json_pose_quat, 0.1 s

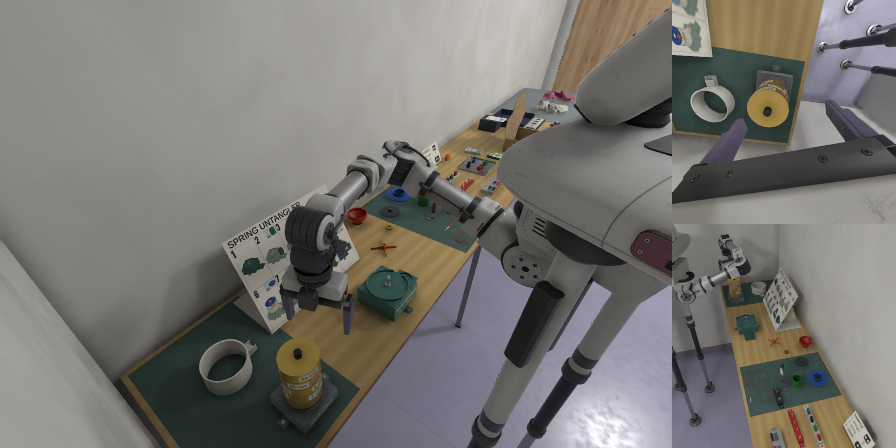R 354 451 278, 0 1 -100, -71 -71 0, 110. Base. Camera -60 595 814, 74 -35 -57, -45 -89 -4
{"arm": {"position": [0.354, 0.451, 0.278], "rotation": [0.003, -0.924, 0.382, 0.002], "gripper": 0.110}, "base": [0.000, 0.000, 0.000]}

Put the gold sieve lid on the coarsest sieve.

{"done": true}
